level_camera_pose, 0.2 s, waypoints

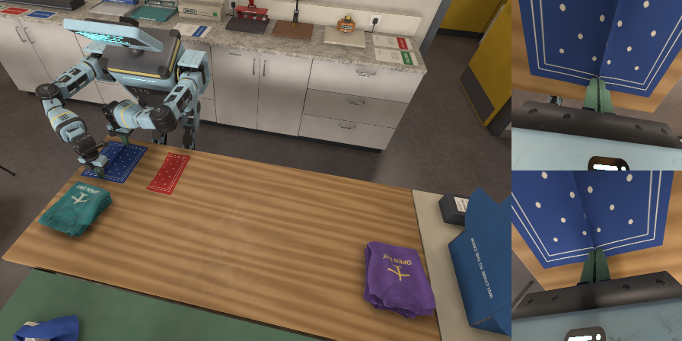R -701 1045 891, 0 100 -1, 98 0 -21, 2. L -654 1044 1120, 0 100 0, -98 0 21, 2. Base. Camera 1865, 3 74 67, 100 -4 0
R325761473500600499598500479002 L337761530500600500402500521002 B500500500

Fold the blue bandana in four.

R325757473500600500598500479000 L337756530500600500402500521000
